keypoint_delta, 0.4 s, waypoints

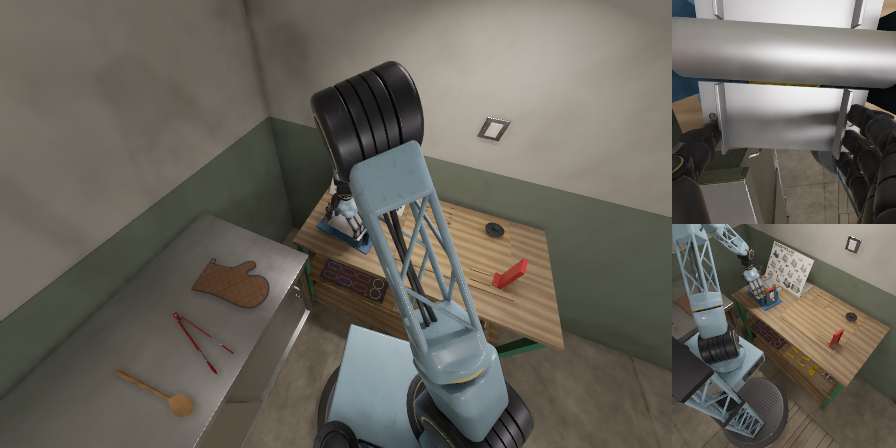R 46 763 599, 2 100 1, 83 0 -56, 131, tips 0 -80 176, 30 74 178, 0 74 178, -30 73 178. Base. Head 17 52. Camera 1767, 1 79 62, 100 -1 0

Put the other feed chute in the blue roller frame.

R500510499513499494489500511t500519503i500489502m500489502r500492501 B500500500 E499500
